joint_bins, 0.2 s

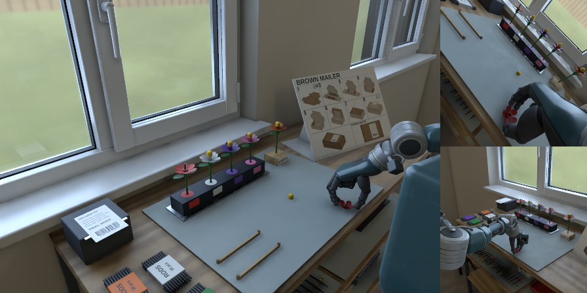R joints 52 82 -68 124 71 -43 9, 441 -232 827, 0 0 -100, 81 59 0, 35, tips 15 21 124, 24 71 125, 6 71 125, -10 40 64, -22 39 58. Torso joints 619. Base. Camera -43 375 1329, 82 -40 -42, -45 -89 -3

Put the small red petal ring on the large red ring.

132 128 132 130 132 121 129 86 128 128 128 128 128 128 128 128 128 128 128 127 128 128 128 128 128 128 128
